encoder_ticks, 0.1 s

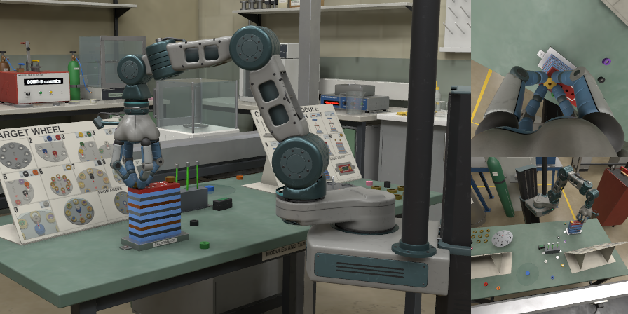R joints -38 37 16 91 -1 72 131, 584 110 1021, 0 0 -100, -63 -78 0, 18, tips 0 -18 156, 18 0 157, 0 20 157, -19 0 157. Torso joints 581. Base. Camera -111 1550 1342, 30 -94 -16, -95 -30 1
1618,2466,2233,3086,2041,2871,3536,18,0,-18,156,18,0,157,0,20,157,-19,0,157,581,0,0,2048

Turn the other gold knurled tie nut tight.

1612,2476,2233,3084,2042,2873,3602,3,0,5,142,-19,0,130,-1,-18,130,20,0,129,581,0,0,2048
